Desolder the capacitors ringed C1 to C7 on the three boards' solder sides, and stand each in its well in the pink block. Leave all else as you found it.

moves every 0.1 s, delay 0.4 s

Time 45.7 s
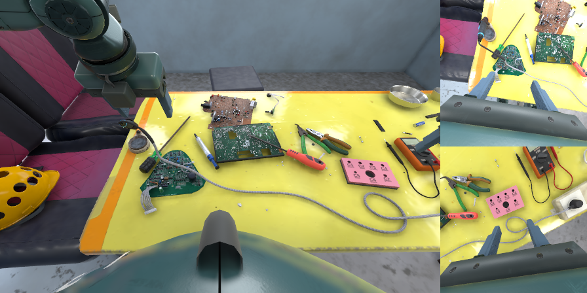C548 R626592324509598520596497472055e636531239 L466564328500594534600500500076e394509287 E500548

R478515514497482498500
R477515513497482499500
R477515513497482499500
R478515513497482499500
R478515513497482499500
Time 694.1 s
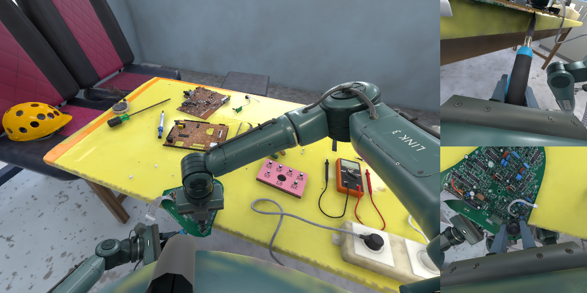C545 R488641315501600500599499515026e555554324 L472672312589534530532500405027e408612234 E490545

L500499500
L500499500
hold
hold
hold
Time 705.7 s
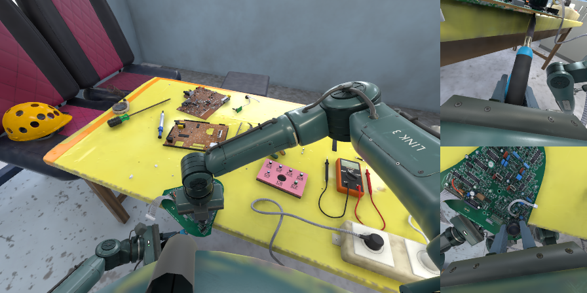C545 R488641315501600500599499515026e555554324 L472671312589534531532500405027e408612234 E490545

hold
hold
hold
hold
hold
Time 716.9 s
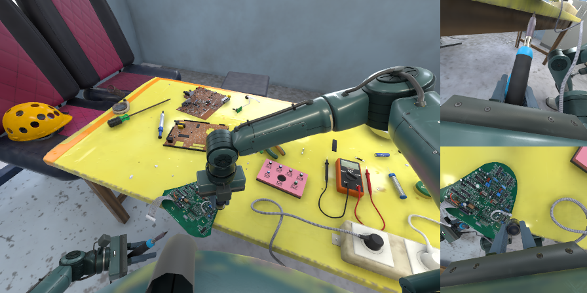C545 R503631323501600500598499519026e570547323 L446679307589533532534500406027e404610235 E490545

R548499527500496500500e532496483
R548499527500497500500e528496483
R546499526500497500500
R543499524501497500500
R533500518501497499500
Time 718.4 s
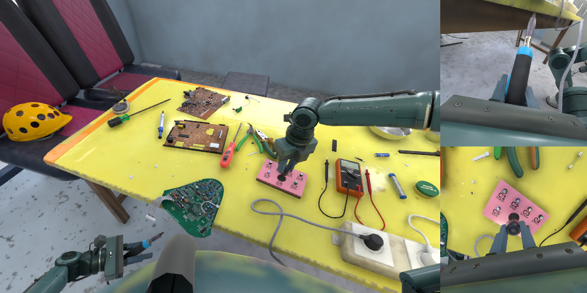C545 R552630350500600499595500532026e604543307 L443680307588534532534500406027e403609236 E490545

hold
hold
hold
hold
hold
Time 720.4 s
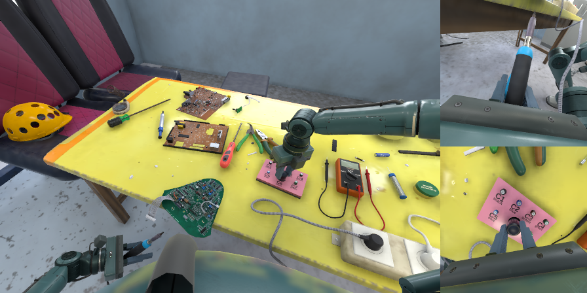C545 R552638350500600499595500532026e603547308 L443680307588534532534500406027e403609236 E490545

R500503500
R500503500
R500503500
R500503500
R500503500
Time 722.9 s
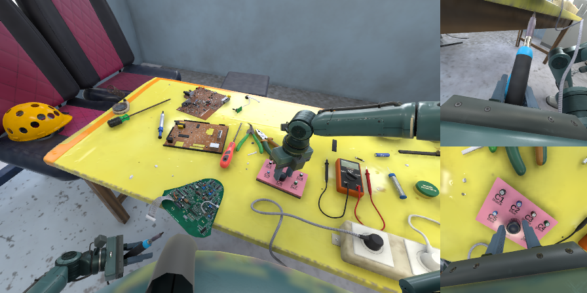C545 R552638350500600499595500532036e603547308 L444680307588534532534500406027e403609236 E490545

R456494494500491500500e474497519
R448500494500489500500e464500523
R444503494500488500500e459504523
R444504493500488500500e456505521
R444504493500488500500e455505518
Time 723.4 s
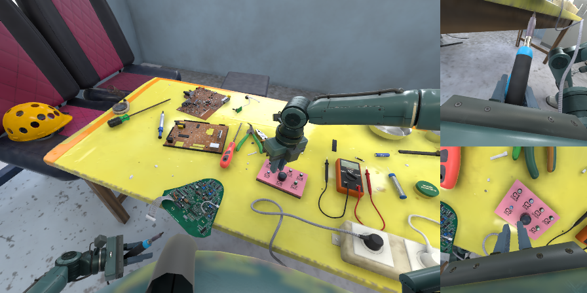C545 R539629349500600500591500541016e598544312 L444680307588534532534500406027e403610236 E490545

R444503493500488500500e453507515
R444503493500488500500e451506512
R444503493500489500500
R447503494500489500500
R453502494500490500500
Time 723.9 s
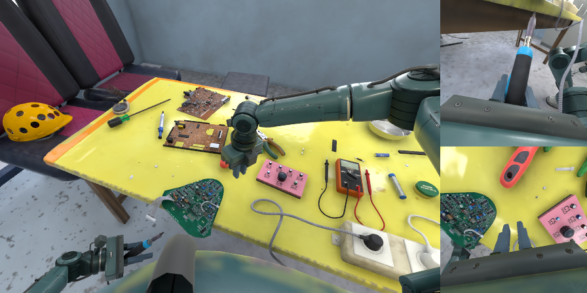C545 R512631346501600499581500558016e579546321 L444680307588534532534500406027e403609236 E490545

R466502495500493500500
R479501497500496500500
R490501499501498501500
hold
hold
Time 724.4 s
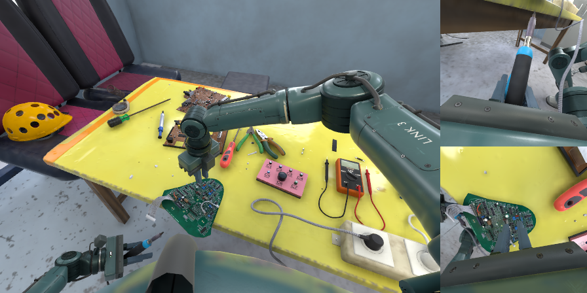C545 R484632342502600499568500573016e553550325 L444680307588534532534500406027e403609236 E490545

hold
hold
hold
R501500501
hold
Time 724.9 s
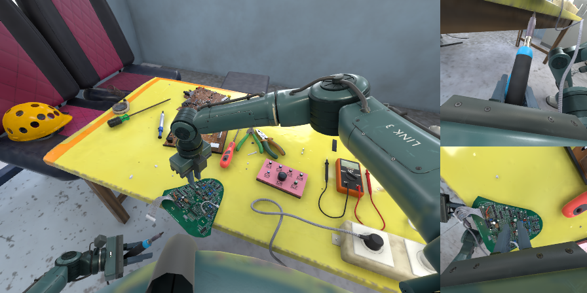C545 R481632342501600500566500575016e548551324 L444680307588534532534500406027e403609236 E490545

hold
hold
hold
hold
hold
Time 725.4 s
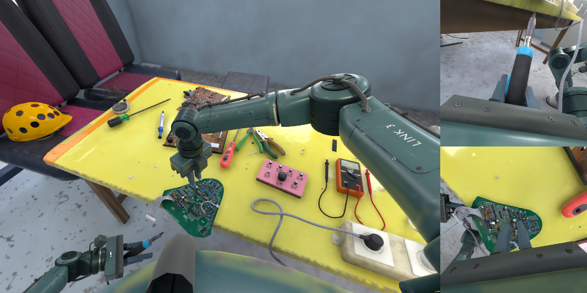C545 R481632342501600500566500575016e549551324 L444680307588534532534500406027e403609236 E490545

hold
hold
R500503500
R500507500
R501512501499500499500
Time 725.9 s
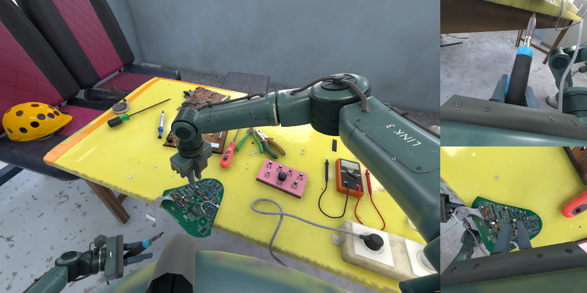C545 R481632342501600500566500575016e549551324 L444680307588534532534500406027e403609236 E490545

R501515501499501499500
R500515500e497506498
R500513500e496504499
R500509501
R500506500
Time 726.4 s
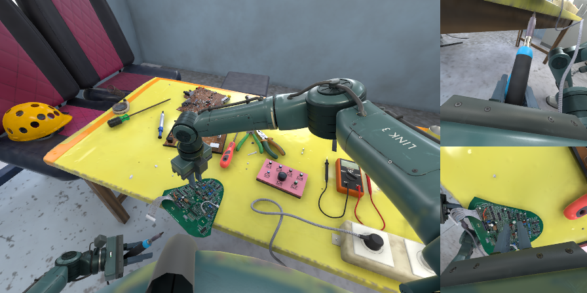C545 R481637342502600499566500575016e547554324 L444680307588534532534500406027e403609236 E490545

R500502500
hold
hold
R500501500
R500503500
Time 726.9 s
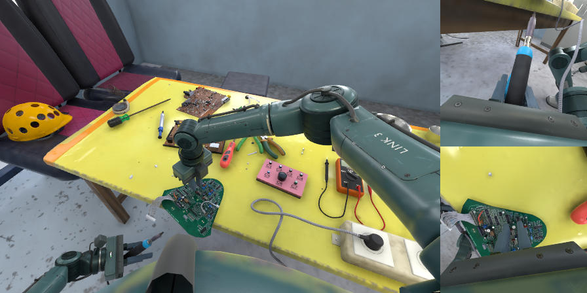C545 R481641342502600499567500575016e546556323 L444680307588534532534500406027e403609236 E490545

R500505500
R500506500
R500504500
R500502500
hold
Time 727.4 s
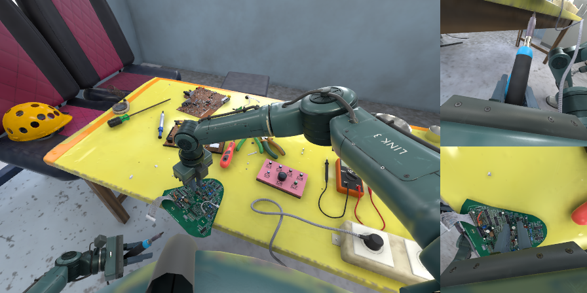C545 R481642342502600499567500575016e546556323 L444680307588534532534500406027e403609236 E490545

R500500500500500500484
hold
hold
hold
hold
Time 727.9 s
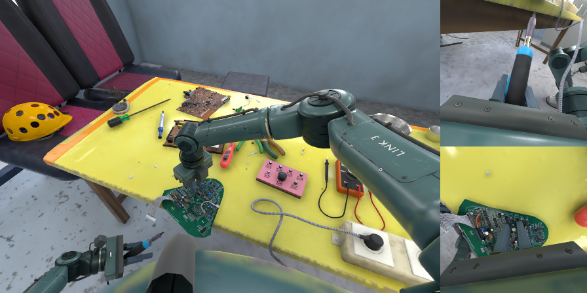C545 R481644342502600499566500575015e546557323 L444680307588534532534500406027e403609236 E490545

hold
hold
hold
hold
hold
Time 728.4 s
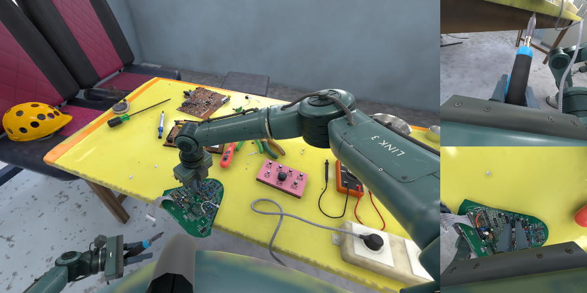C545 R481644342502600499566500575009e546557323 L444680307588534532534500406027e403609236 E490545

hold
hold
hold
R500498500
R500495500
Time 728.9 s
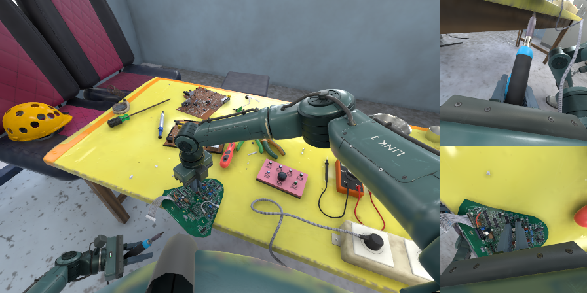C545 R481644342502600499566500575009e546557323 L444680307588534532534500406027e403609236 E490545

R500491500
R500487499
R500482499
R500477500
R501472500
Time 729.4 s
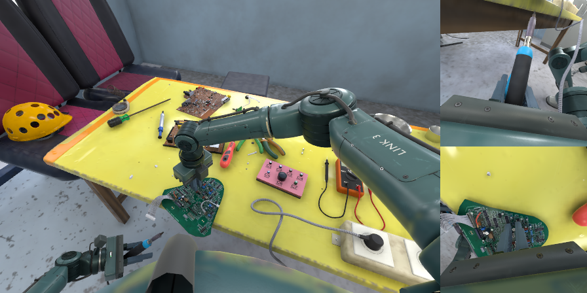C545 R481642342502600499567499575009e546556323 L444680307588534532534500406027e403609236 E490545

R503469500499500500500e509481502
R512472501499499500500e516481502 L498497499500501502500
R524478503500498500500e524484502 L496494499499502505500
R538486505500497500500e538487500 L492489498497503510500
R548491506500497500500e546491497 L489482497496504514500
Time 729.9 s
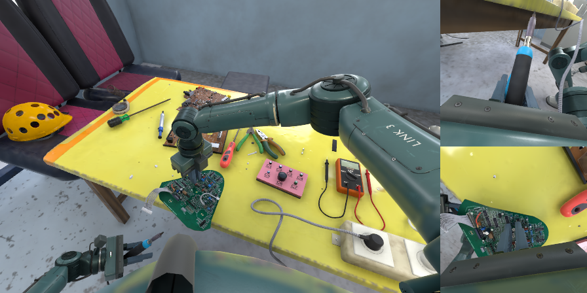C545 R482630342502600499567500575009e549551324 L444680307588534532534500406027e403609236 E490545

R554493506500496500500e550493494 L488478497496504517500
R555494506500496500500 L489476497496505518500
R555495507500496500500 L489474497496505518500
R555494507499496500500e544493484 L489473498496505518500e482482500
R555494507500496500500e541492481 L490472498496505518500e476473507
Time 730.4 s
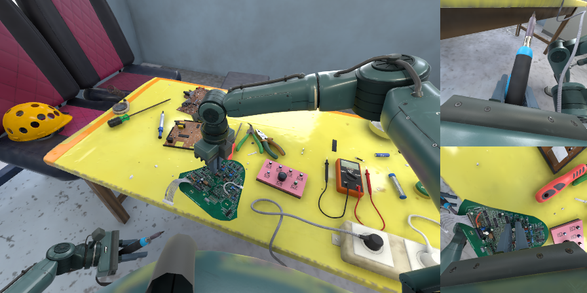C545 R503621345501600499562500578009e570542323 L439673306581553525529501404026e392601231 E490545

R554494507500497500500 L492472499495504518500
R555494507500497499500 L495471500495502517500
R555493507500496499500 L503472500495500514500
R555494507500496500500 L512474500495494511500
R555494506500496500500e529498474 L522476500494488508500
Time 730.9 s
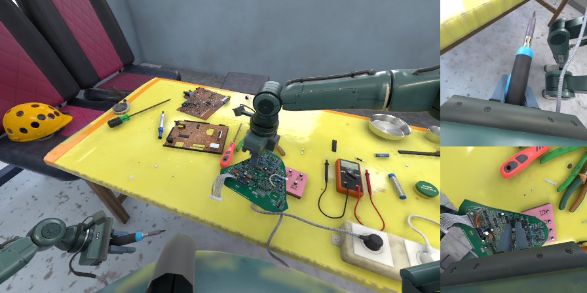C545 R532619348500600499557501583009e595540314 L434659305560579514521501402027e378587232 E490545

R555494506500496499500e525498475 L529476500495485506500
R554494507500497499500e522498475 L533476501495483505500
R552495507500497500500e519500477 L535476501495482505500
R548494506500497500500e516500479 L536475502495482505500
R537496504500497500500 L538475502495482505500
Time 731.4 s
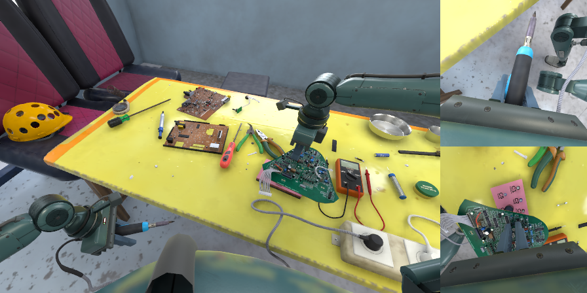C545 R562615352501600499550501587009e612539300 L443645306542590513534497406027e377583238 E490545

R523498503 L539476503495482505500
R511499502500499499500 L540475504495482505500
R503499500 L541475504495482505500
L543475505495482505500
L543476507496482505500e547495549
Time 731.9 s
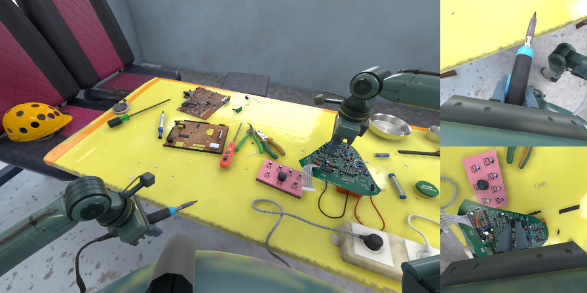C545 R584613354500600499545501589009e619540291 L463631307528595515564494423027e389593253 E490545

L544476508496482505500e542479553
L545475509495482504500e543469552
L544476509495482504500e543464546
L541478509496484504500e540461538
L531484507497488503500e530467526
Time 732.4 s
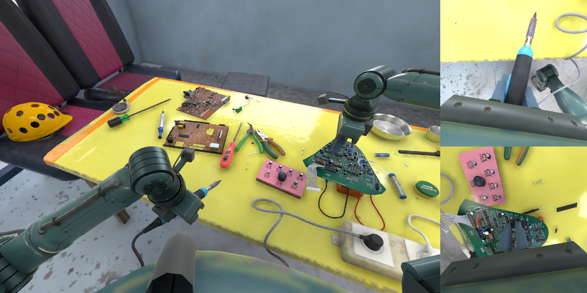C545 R585613354501600499545500589009e619540291 L486618310512598514585496448027e413593279 E490545

L520490505498492501500e518476515
L510495503e508488507
hold
hold
hold
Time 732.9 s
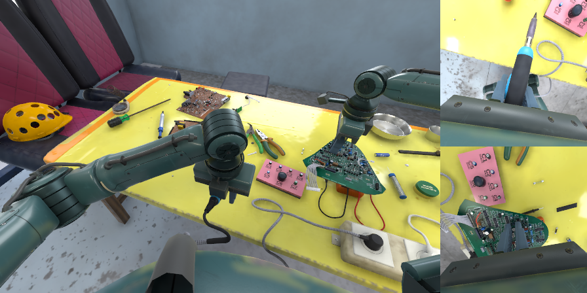C545 R585613354501600499545500589009e619540291 L504608314502600508596500472027e432575297 E490545

hold
L500500500501499500500
hold
L500499500500500500500
hold
hold
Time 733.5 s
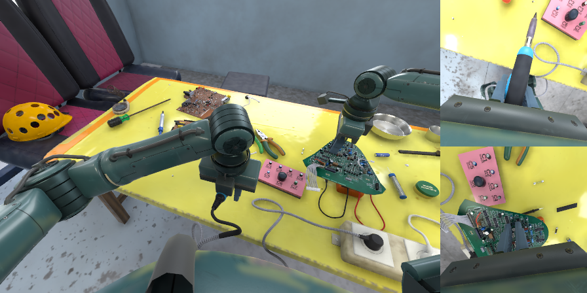C545 R585613354501600499545501589009e619540291 L505608314502600508596500473027e432575297 E490545

L500500500
hold
B502503501
B505506502
B508509502
B510512503
B512515504
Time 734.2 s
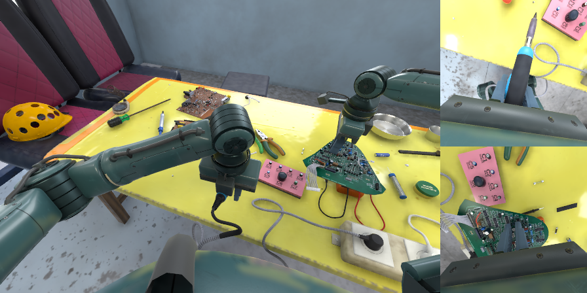C545 R585613354501600499545501589009e619540291 L505608314502600508596500473027e433574297 E490545

B514518505
B517521506
B519524507
B521527508
B523529508
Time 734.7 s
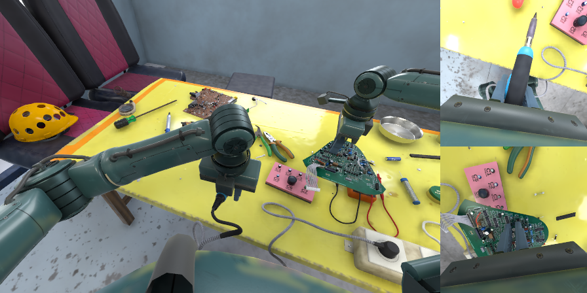C545 R588608354501600499545501589009e622535290 L508603314502600508596500473027e436570297 E490545

B525531508
B526532509
B527534510
B528536510
B529537510
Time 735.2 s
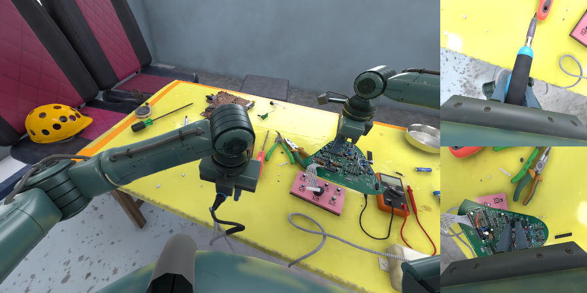C545 R583607354501600499544500590009e620534290 L504602313502600508597500474027e433569294 E490545

B531538511
B531539511
B532540511
R500499500 B531540511
B531540511
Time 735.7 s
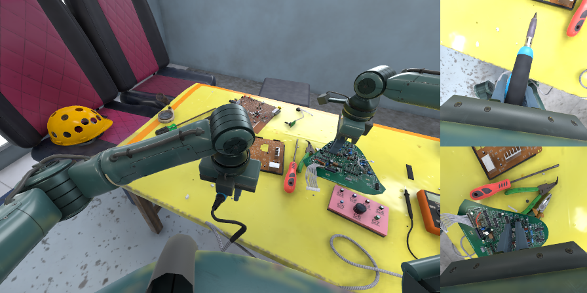C545 R581608353501600499545500589009e617536287 L501604313502600508596500472027e431570296 E490545

B531539511
B531538511
B530538511
B529537510
B528536510
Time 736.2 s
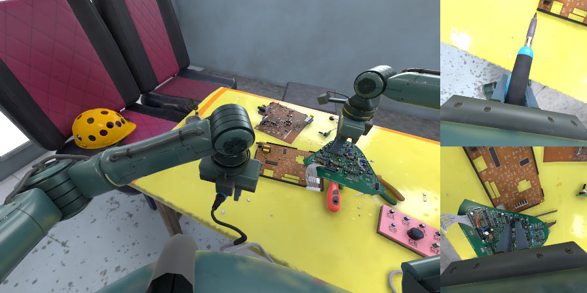C545 R583610353501600499545500589009e617537290 L503606313502600509596500472027e430572297 E490545

B527534510
B526532509
B525530508
B523528508
B520526508
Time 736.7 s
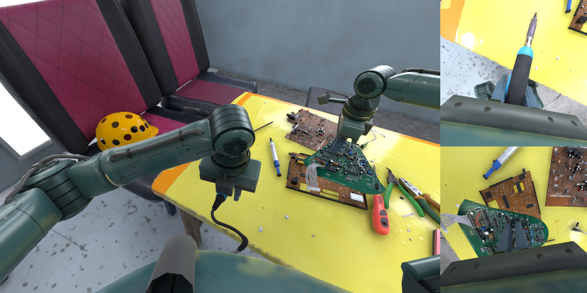C545 R583605353501600499545501590009e617532290 L503600313502600508596500473027e431567295 E490545

B518523507
B516520505
B515518504
B512515504
B509511504
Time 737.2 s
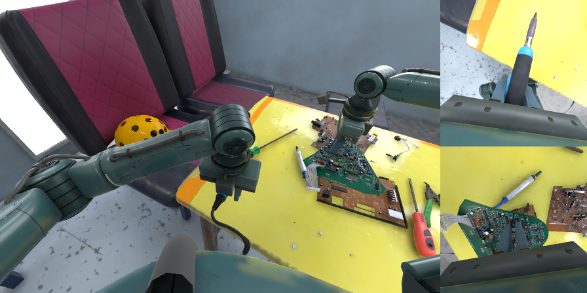C545 R582608353501600499545500589009e616535289 L502603312502600509596500473027e429570295 E490545

B506508503
B504505501
hold
hold
hold
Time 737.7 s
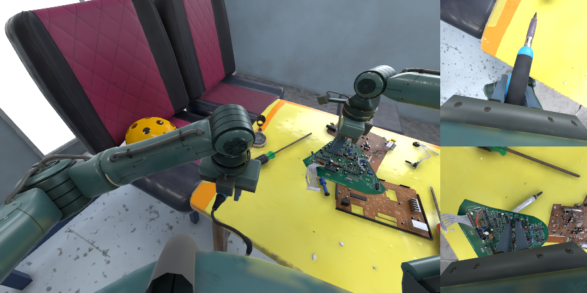C545 R587612353501600499545501589009e622539289 L507607312502600509596500473027e435574295 E490545

hold
hold
hold
hold
E491500
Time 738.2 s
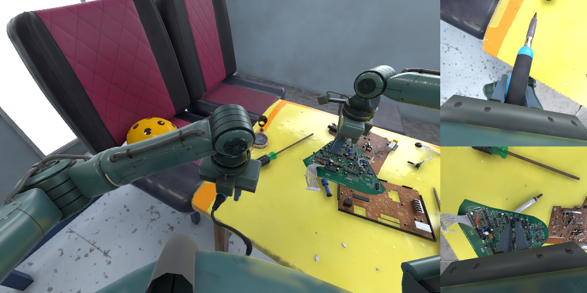C545 R587612352501600499545501589009e621539289 L508607312502600509596500473027e435574295 E490545

E467499
E435498
E408497
E396497
E407497
E436498
hold
